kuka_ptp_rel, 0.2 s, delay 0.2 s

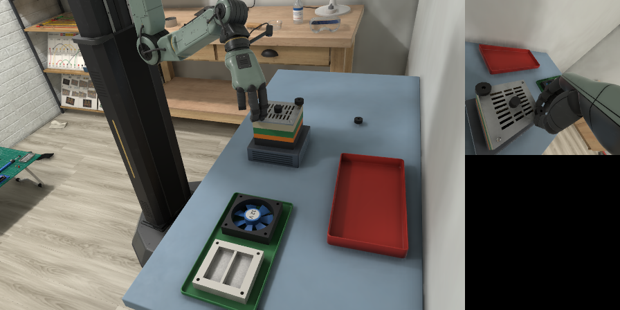R joints 5 -8 126 -25 -89 38, 470 -109 150, 0 0 -100, 65 -76 0, 16, tips 20 38 148, 31 74 150, 8 72 149, -13 49 72. Torso joints 770. Camera 876 -818 623, -46 66 -60, 86 50 -12

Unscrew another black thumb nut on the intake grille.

PTP_REL {A1 5.72, A2 -0.12, A3 0.26, A4 11.12, A5 1.80, A6 -17.05}
GRIP(1.3)
SET_thumb({thumb_x 0.0, thumb_y -2.4, thumb_z 1.0})
SET_ring({ring_x 0.0, ring_y 0.6, ring_z -1.0})
